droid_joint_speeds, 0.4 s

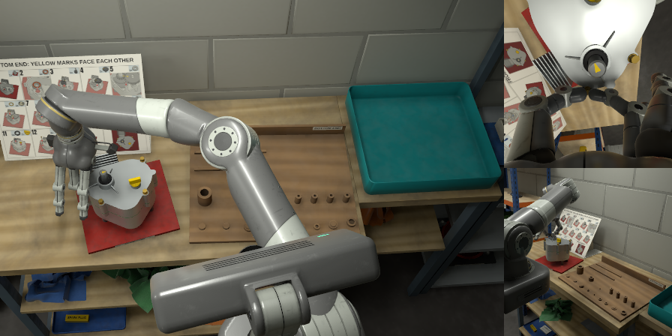R joints -10 71 64 60 -89 94 -123, 625 434 165, 0 0 -100, -93 37 0, 2, tips 0 -14 157, 30 112 166, 0 11 159, -30 113 166. Torso joints 866. Base. Camera -229 240 1441, 52 -15 -84, -21 -98 4

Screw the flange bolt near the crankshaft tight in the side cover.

[0.00, 0.01, 0.00, 0.00, 0.00, -0.02, 0.03, 1.00, 0.000, 0.008, -0.004, 0.000, -0.012, 0.008, 0.000, -0.009, -0.007, 0.000, -0.012, 0.008, 0.000, 0.000, 0.000, 0.000]
